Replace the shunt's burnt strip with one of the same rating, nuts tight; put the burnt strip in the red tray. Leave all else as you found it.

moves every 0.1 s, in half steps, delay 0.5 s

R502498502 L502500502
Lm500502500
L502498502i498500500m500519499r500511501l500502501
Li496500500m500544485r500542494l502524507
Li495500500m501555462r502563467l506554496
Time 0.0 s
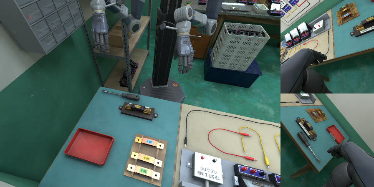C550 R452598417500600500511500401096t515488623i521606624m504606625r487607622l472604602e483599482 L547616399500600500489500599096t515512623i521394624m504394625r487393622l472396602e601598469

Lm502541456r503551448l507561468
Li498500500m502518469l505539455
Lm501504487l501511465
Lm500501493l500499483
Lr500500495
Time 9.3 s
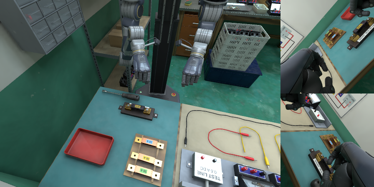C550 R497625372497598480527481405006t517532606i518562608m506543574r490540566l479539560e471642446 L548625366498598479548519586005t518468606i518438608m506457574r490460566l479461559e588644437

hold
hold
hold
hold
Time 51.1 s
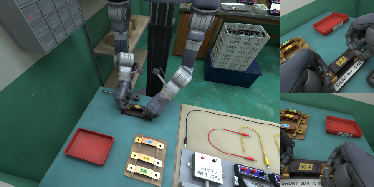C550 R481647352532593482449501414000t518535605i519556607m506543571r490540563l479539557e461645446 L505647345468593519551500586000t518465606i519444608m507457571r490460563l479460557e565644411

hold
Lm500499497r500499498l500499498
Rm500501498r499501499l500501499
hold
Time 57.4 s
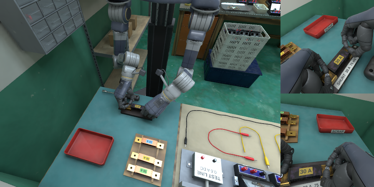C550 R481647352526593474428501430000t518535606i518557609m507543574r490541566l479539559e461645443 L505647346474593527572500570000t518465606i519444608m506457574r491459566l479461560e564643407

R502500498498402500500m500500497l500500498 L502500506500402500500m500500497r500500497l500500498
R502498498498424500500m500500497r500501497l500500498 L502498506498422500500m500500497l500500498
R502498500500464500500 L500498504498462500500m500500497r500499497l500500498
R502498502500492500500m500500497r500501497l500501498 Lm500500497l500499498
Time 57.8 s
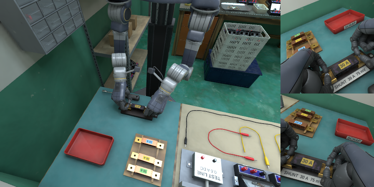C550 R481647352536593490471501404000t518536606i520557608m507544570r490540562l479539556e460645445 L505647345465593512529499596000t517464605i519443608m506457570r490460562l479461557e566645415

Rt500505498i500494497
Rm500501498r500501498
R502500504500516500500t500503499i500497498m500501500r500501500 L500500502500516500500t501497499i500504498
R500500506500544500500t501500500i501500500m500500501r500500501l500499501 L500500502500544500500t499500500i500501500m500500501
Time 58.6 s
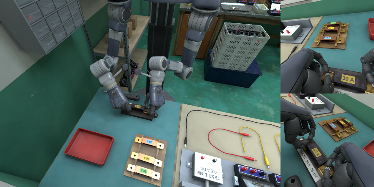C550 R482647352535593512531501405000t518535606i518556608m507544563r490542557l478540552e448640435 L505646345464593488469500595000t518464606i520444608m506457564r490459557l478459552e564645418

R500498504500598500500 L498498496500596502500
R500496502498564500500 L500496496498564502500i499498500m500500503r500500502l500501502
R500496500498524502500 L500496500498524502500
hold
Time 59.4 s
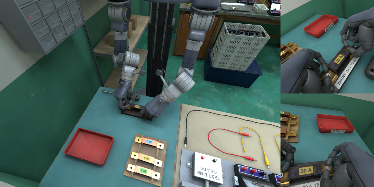C550 R481647352526593473427501431004t518533606i519560608m507543565r490541558l478539553e461644443 L505647345475593527573500569003t518466606i520439608m506457566r490459558l478460553e564642407

Li500505500
R500500502500498500500t500504500i500494499 L500498502500498500500i500506499
Rt500499500i500499499m500501502 Lt500502500i500506500
R500500502500498500500t500501498i501496497m500501500 L500500502500498500500i500501499
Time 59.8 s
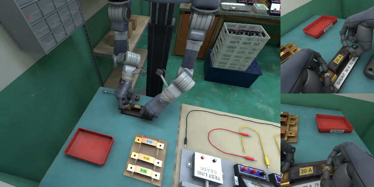C550 R481647352526593473427500432004t518533606i519560608m507543565r490541558l478539553e461644443 L505646346474593527573500569004t518466606i519439608m506457568r490460561l478460555e564642406

R502500502500496500500t500504497i501493496m500500497r500500497l500500497 Lt501499498i501503498m500500499r500500499
R502500502500490500500t501506496i502492495l501500497 L502500504500490500500t501495497i501505496m500500497r500500497l500500498
R502500502500456500500m500500497r500500497 L504500504500456498500t501494497i501506496l501500497
R502500500500420500500t501507497i502492496m500500497r500500497l501501498 L504500504500420498500t500497499i500504498m500500497r500500497
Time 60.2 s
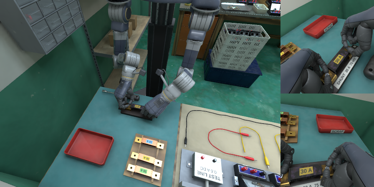C550 R481646352526593473428500431000t518536607i518557609m506543574r490540565l479539559e461644443 L505646346474593527572500569000t517464607i519443608m506457574r490460566l479461559e564642407

R502500498500404500500m500500497l500500498 L504500506500402500500t500497498i501505497m500500497r500500497l501499497
R502500498498398500500m500500497r500500497l500500498e453490468 L504500506500398500500t500496498i501506497m500500497r500500497
R504500498498396500500m500500497r500500497l500500498 L504500506500398500500t500495497i501507496m500500497r500500497l500500498
R504500498498404500500 L504500508498404500500i502508496m500500497r500500497l500500498
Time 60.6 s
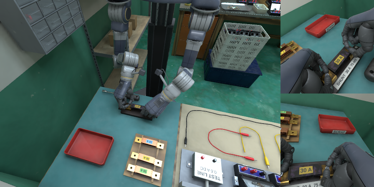C550 R481647352528593476434501425000t518535606i519556608m506543572r490540563l479539557e461644444 L505647346472593525566500575000t518465606i519444608m506457573r490460564l479461558e564643408

R504498500498442500500m500500497r500501497l500501498 L502498506498440500500t501494497m500500497l500500498
R504498502500480500500 L502498504500478500500m500500497r500499497l500499498
Li501508495m500500497
Rt500507496m500501498r499501499l500501499 Lm500499498l500499499
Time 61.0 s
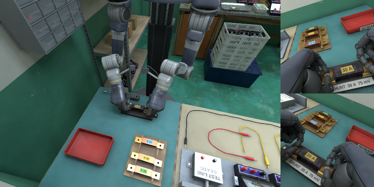C550 R481647352537593501501501400000t518536606i520556608m506543568r490540560l479539555e456644443 L505647345463593501500499600000t518464606i518443608m506457569r490460561l479460555e567645418

R504500504500502500500t500506497i500494497m500501499 L502498504500502500500t501496498i500506496
R504500504500510500500t500502499i500498499r500501500 L502500504500510500500t500499500i500502499m500500501
R504500504500522500500t500499500i500501500m500499501r501499500l500499501 L502500504500524500500t500501500i500499500r500500501l500501501
R502500506500552502500t500497500i500502500 L500500502500552500500t500503500i500498500
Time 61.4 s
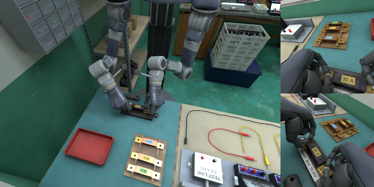C550 R481647352535593514536500407000t518535606i520556608m506544565r490541557l479540552e447640434 L505646345465593487464500593000t517464605i520444608m506457565r490459558l479460552e564645417

R502500506500582502500t500495502i500504500 L500500500500582500500i500497500
R502500506500596500500t500497500 L500500498500594500500t500502500
R500500504500598500500t501500500 L500498496500596502500i501499500
R500498504500596502500 L498498496500596502500
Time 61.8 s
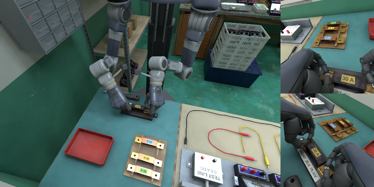C550 R481647352536593512531500405000t518535606i520556608m506544563r490542557l478541552e448640435 L505646345465593489469500595000t517464606i519443608m506456564r490459557l478459552e564645417

R500498502498590502500t500501500 L498498496498588502500i500498500m500500502r500501501l501500501
R500496502498556500500 L500496498498556502500i499499500m500501505r500500502l501501502
R500496502498520500500i500501500m500500503r500499502l501500502 Lr500500502l500500502
Lm500500503r500500502l500500502
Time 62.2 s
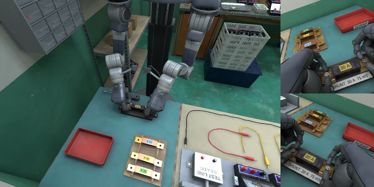C550 R482647352536593490471501404005t518532607i520560608m506543564r491541557l478540552e458644445 L505647346465593512529499596003t517467605i519440608m506456565r490459558l478460553e566645418

Lr500500502
Rt500501500i499500500m500500503r499500503l500499502 Lt500500501i499501499m500500503r500500504l500500503
R502500500t500505500i499495500m500500507r499500507l500499505 Lt500496501i500506499m500500504r500500505l500500504
R502500500502498500500l500499505 L500500502500498500500
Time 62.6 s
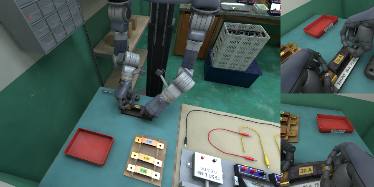C550 R481647352526593473428501431004t518533606i520560608m506543564r491541557l478540553e461645443 L505646345475593528573500568004t517467605i519439608m506457568r491459559l479461554e564643406

Ri500494500
R500498502500498502500t500498500i500499499 L500500502500498500500t500502500i500502500
Rt500501498i500496497m500500499r500501500l500500499 L500500502500498500500t501500498i501503498
R500500502500496500500t500504496i501494495m500500497r500500497l501500497 L502500502500496500500t501496497i501505497m500500498r499500497l501500498
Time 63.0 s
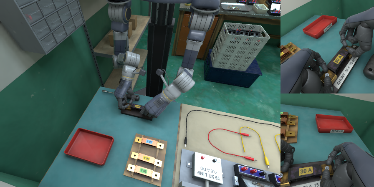C550 R481647352526593473427500431004t518533606i519561608m506543569r490540560l479540555e461645443 L505646346474593527573500568003t517467606i518439608m506457571r491460563l478461557e564642406

R500500500500472500500i501493496 L502500502500472500500t501494496i501507496m500500497
R500500500500434500500t501502499i501496498m500500497r500500497l501501497 L504500504500434500500m500500497r500500497l501499497
R500498500500410500500t500501500i500497499m500500497r500500497l501501498 L504500506500410498500t501493497i502508496m500500497r500500497
R500498498498402500500t500502500m500500497l500500498e467492485 L504500506500402498500m500500497l501500498
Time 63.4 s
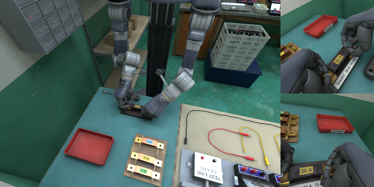C550 R481647352526593474428500430000t518536607i519557609m506543574r490540565l478539560e460644443 L505646346474593527572500569000t517465607i518443608m506457574r491460566l478461559e564643407

R502500498498400498500t500503499i501496498m500500497r500500497l500500498 L504500506500402500500m500500497r500500497l500500498
R502500498500402500500t500504498m500500497l500500498 L502500508500402500500m500500497l500500498
R502498500500428500500i501495497m500500497r500501497l500501498 L502498506498426500500m500500497r500499497l500500498
R502498500498468498500t500506497i501494497m500500497l500501498 L500498504498466500500m500500497l500499498
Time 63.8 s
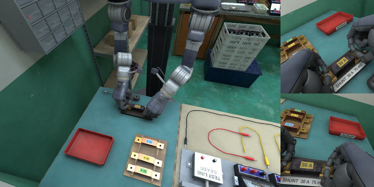C550 R481647352533593484455501411000t518536605i519557608m506543570r490540562l479540556e461645445 L505647345467593517545499589000t518465605i519444608m507457571r490460563l479460557e565644413

Rm500501498
Rm500501498r500501499l500501499 Lm500499498r500499498l500499498
R502498502t500508496i501493496l500501499
Rm500501499
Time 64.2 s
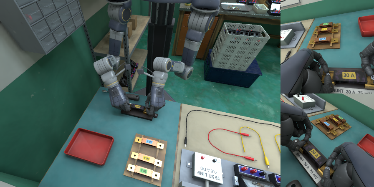C550 R482647352535593510526501403000t518535606i519556607m506543566r490540559l479540554e450641438 L505646345464593491475500597000t518464606i520444608m507457567r490460560l479460554e566645418

Rr499501499 Lm500499499r499499499l500499499
R504498504
hold
hold
R502498504500528500500t501505498i501494498 L500500502500530500500t500495498i500506497
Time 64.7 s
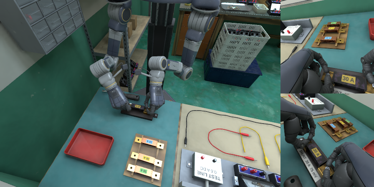C550 R482647352535593512533500406000t518535606i519556608m506544563r490541557l478541552e448640435 L505646345465593488467500594000t518464606i520444608m507456564r490458557l478459552e564645417

R502498506500560500500t500502499i500498499 L500500502500562500500t500499499i500502499
R502500508500582502500t500499500i500501500 L500500500500582500500t500501500i500499500
R502500508502594502500t501497501i500502500 L500502500500594500500t500503501i500498500
R502500506502600500500t501496500i500502499 L498500498500600500500t500504501i500497500
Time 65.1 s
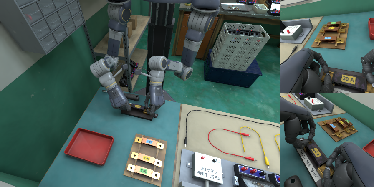C550 R482647352535593512533500405000t517535606i519556608m506545563r490542556l478542551e448640435 L505646345465593488467500594000t518464606i520444608m507455563r490457556l478458551e564645417

R500500504500602500500t500498500i500501499 L498498498500602502500t500502500
R498498504498582502500 L500496498498582502500i500498500m500500501r500500501l500500501
R500496502498542502500 L502496498498542502500m500501504r500502502l500501501
R502498502498512500500i500501500m500499502r500499502l500500501 Li499498500
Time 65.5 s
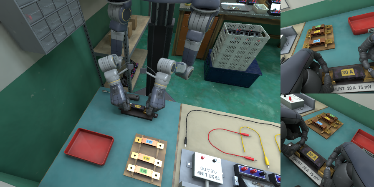C550 R482646352537593498494500400000t517536605i518557608m506545563r490542556l478542551e456644443 L505646345463593503506499600000t518464606i520443608m507455563r490457556l478458551e567645419

Rm500499503l500499502 Lr500500502l500500501
Lr500500501l501500501
Rt501503501i500496500m500499510r500499508l501498508 Lt500496500i500505499m500500508r500501508l501502508
R500500500502498500500t501504501l501498507
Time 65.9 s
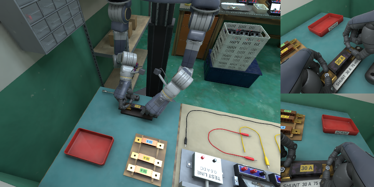C550 R481646352527593475431500428005t517533606i518560608m506545563r490542556l478542551e461644444 L505647346474593526569500572004t518467606i520440608m507455563r490457556l478458551e564643408

R498502500i501495500m500500507 L500500502500498500500i500505500
R500500502500498500500t500503500i500501500r500500502 L500500502t500503500i500505500
R500500502500498500500t500498499i500499499 L500500502500498500500t500501499i500502499l501500500
R500500502500498500500t500501498i500496498m500500499r500500499l501500499 L500500502500498500500t501497498i501504497m500500497r500499498l501500498
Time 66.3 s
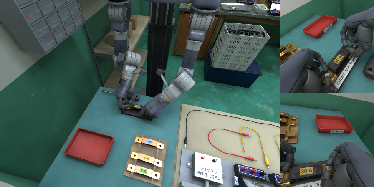C550 R482646352526593472427500432004t517533606i518561608m506544565r490541558l478541553e461644443 L505646346474593527573500568004t518467606i519438608m507456567r490459558l478458552e564642406

R500500502500490500500m500500497r500500497l501500497 L502500502500490500500t501493497i502506496r500500497l501500497
R500500500500456500500t500502499 L504500504500456500500t501495498i501505497m500500497
R502500500500420500500t500504498i501495498m500500497r500500497 L504500504500420500500t500495498m500500497r500500497l501500497
R502500500500402500500m500500497r500500497l500501498e474496497 L504500506500402500500i500506497m500500497r500500497
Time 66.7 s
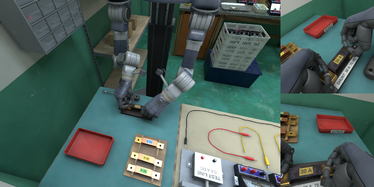C550 R481646352526593473428500431000t518536607i519557608m506543574r490540566l478539560e460644443 L505646346474593527572500569000t517465606i518443609m507456574r490460566l478461560e564642407

R502500498500398500500t500505498i501494498m500500497l501501498 L504500506500398500500t500494497i501507496m500500497l500500498
R504500498498396500500i501493497m500500497r500501497l501501498 L502500506500398500500t500493497i501508496m500500497r500499497l500500498
R504500498498404500500t501506497m500500497l500501498 L502500506500404500500m500500497l500500498
R504500500498440498500t501507497i501492496m500500497r500501497l500500498 L502500506498440500500m500500497r500499497l500499498
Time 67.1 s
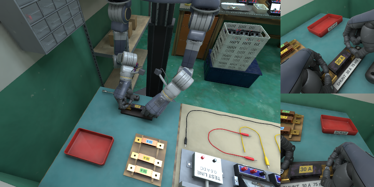C550 R481647352530593478439501420000t518535606i519557607m506543572r490540563l479539557e461645445 L505646346470593523561500579000t518465606i519443608m507456571r490460563l479461557e565644411

L502500504500478500500m500500497l500499498
R502500504500498500500t501508496m500500497r500501498l500501498 Li502508495m500500497r500499498
L502500502500500500500m500499498l500499499
hold
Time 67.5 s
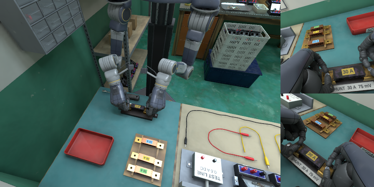C550 R481646352536593505511501401000t517535606i519557608m507544568r490540560l479540555e452642439 L505646345463593497490500599000t518464606i518443608m507456568r490460560l479460555e566645419

Rt500506497i501494497m500501499r500501499 L500500502500502500500t500495498i501506497r500499499
R504500504500510502500t500502499i500498499m500500501r499500500 L500500502500510500500t500498499i500502499r499500500
R502500504500524502500t500499500i500501500r500499500 L500500502500524500500t500501500i500499500m500501501r500501500l500501500
R502502506502554500500t501497500i500502500r500499501 L500500502500554500500t500503500i499498500
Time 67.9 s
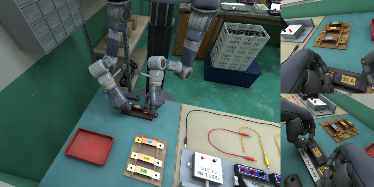C550 R481646352535593513537500407000t518535606i518556608m507544565r490541558l479540553e447640434 L505646345465593486464500593000t518464606i518443608m507456564r490459557l478459552e564645417

R502502506502582500500t500496501i499503500 L500500500500582500500t500504501i499497500
R502498506500594500500t500498500i500502500 L500498498500592500500t500502500
R502498506498598502500 L500498496500594500500
R500498504500598502500 L498498496498596502500i500499500r500500501l501500501
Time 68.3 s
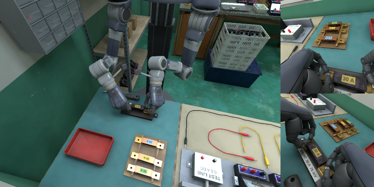C550 R482646352535593512534500406000t517535606i519556608m507544563r490542557l478541552e447640435 L505646345464593487467500594000t518464606i519443608m507455563r490458556l478459552e564645418

R500498502500590500500 L498496498498590502500m500501505r500501502l501500503
R500498502498556500500 L498496500498556502500m500500506r500501506l501501503
Ri500501500m500500503r500500502l500499501 L500498502500520502500m500500506r500500504l501501506
Rm500500505r500500504 Lt500501501m499500506r500500503l500501504
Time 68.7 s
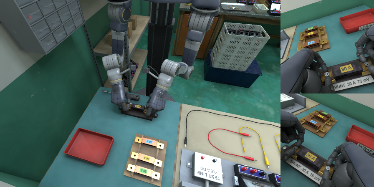C550 R482647352537593494481501402004t518532606i518560608m507544564r490541557l478541552e458644444 L505647346464593508520499598004t518467606i518440608m507456564r490459557l478460552e567645418

R500498502500500502500m500500506r500499503l501498506 Lr500500502l500500503
Rm500500506r500500502 Lm500500502r500500502
Rr500500502l500500503 L500500500r500500502
Rm500500503r500500502l500500502 Li500500499r500500502
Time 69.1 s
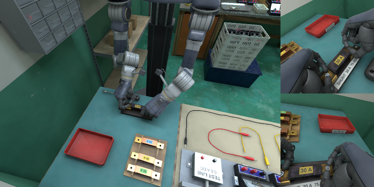C550 R481647352526593473428501431004t518533606i518560608m507544564r490541557l478541552e460644443 L505646345474593527572500570003t518466606i518439608m507457568r490460559l478460554e564642407

R502498502t500500501r500500502l500500502
Rt500504501i500495500r500500504 L500498502t500495500i501505500m500500501r500500502l500500501
hold
R500498500500498498500t500504500i500495500 L500498502498498498500i500505500
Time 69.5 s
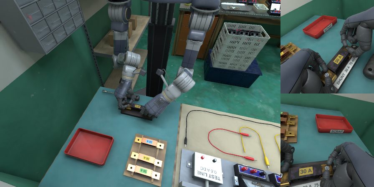C550 R481647352525593473427500432005t518533606i518561608m507543571r490540561l479539557e460644443 L505646346474593528573500568004t518467607i518439608m506457573r490460563l478461558e564642407

Ri500500499 Lt499502500i500505500
R500500502500498500500t500499499i500498499 L500500502500498500500t500502499i500501500
Rt501502497i501495497m500500499r500500498l501500499 Lt500499498i501503498m500500499r500499499l501500499
R500500502500488500500t501501498m500500497r500500497l501500498 L502500502500488500500t501495497i501506496m500500497r500500497l501500497
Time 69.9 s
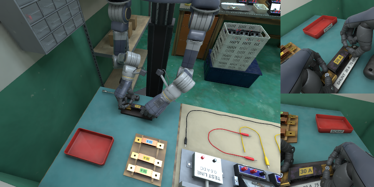C550 R481646352525593473427500431002t517535607i518559608m507543574r490541565l478539559e460644443 L505646346474593528573500569001t518465607i519441608m507457573r490460566l478461559e564642407

R500500500500452500500t500503498i501495498l501500497 L504500504500454500500t501493496i501507495
R502500500500420500500t500504498i501495498m500500497r500500497 L504500504500420500500i501507496m500500497r500500497
R502500500498406500500t500505498i501494498m500500497r500500497l500500498e474496497 L504500506500404500500t501493497i502508496m500500497r500500497l500500498
R502500498498400500500t500506498i501493497m500500497r500500497l500500498 L504500506500400500500m500500497r500500497l501500498
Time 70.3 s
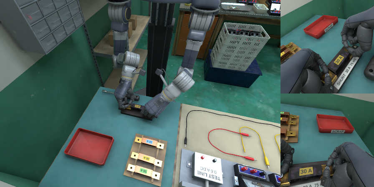C550 R481646352526593474428501430000t517536606i518557608m507543574r490541566l478539559e460644443 L505646346474593527572500570000t518465607i519444608m507457574r490460566l478461559e564642407

R502500498500400500500t500506497m500500497r500500497l500500498 L502500508500400500500m500500497r500500497l501499498
R504500498500410500500t501507497i502492496m500500497r500500497l500501498 L502500506500410500500m500500497r500500497l500499498
R502500500498446500500m500500497l500501498 L500498504498446500500m500500497l500500498
Rm500500497r500501498l500501498 Lm500500497r499499497l500500498
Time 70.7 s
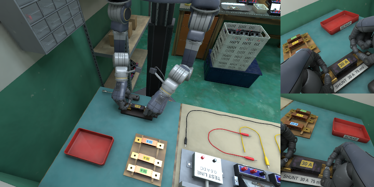C550 R481646352535593487463501407000t518536606i519557608m507543570r490540563l479539556e460645446 L505646345466593514537499593000t518465606i519444608m507457570r490460563l479461556e566644414

hold
Lt501494497m500499498l500499499
Rt500507497m500501499r499501499l500501499 Lt500497498i500505497r500499499
R504500504502520500500t500503498i500497498r500500499 L500500502502522500500t500499499i500502499
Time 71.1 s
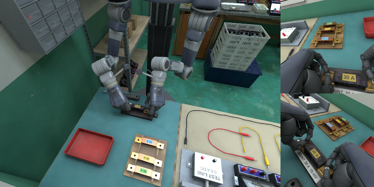C550 R481646352535593512530500405000t518535606i519556608m507543566r490540559l479540554e448641436 L505646345465593489470500595000t518464606i520444608m507457566r491460559l479460554e565645418

R504500506502550500500t500499500i500501500m500500501r500499500l500500501 L500500502502550500500t500501500i500499500m500501501r500500501l500501500
R504500506500574500500t501498500i500502500m500499501r500499501l500499501 L502500502500574500500t500502500i500498500r500501501
R502500508500592500500t501496501i500503500r500500501 L500500500500592500500t500504500i500497500
R500500506500600502500t500497500i500503500 L500500498500598502500t500502500i500497500
